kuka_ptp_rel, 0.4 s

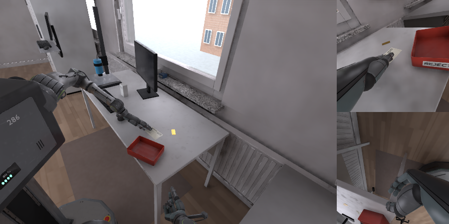R joints 52 -8 25 54 -83 75, 628 155 0, -39 92 0, 0 0 -100, 24, tips 18 35 148, 28 77 149, 8 77 149, -12 48 79, -25 46 71. L joints -40 68 117 42 -29 50, 307 563 -2, 3 -27 -96, -95 -32 5, 35, tips 66 -124 89, 32 -171 115, 5 -183 121, -21 -173 115, -47 -145 104. Torso joints 722. Camera 620 -275 812, -7 82 -57, 99 11 4

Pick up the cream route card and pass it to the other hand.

R: PTP_REL {A1 0.08, A2 0.00, A3 -0.17, A4 0.03, A5 0.06, A6 -0.06}
R: GRIP(24.6)
L: PTP_REL {A1 9.53, A2 -3.31, A3 -2.61, A4 9.70, A5 -9.12, A6 -12.06}
L: GRIP(34.0)
L: SET_middle({middle_x 0.0, middle_y 0.9, middle_z 0.0})
L: SET_ring({ring_x -0.6, ring_y -0.8, ring_z -1.2})
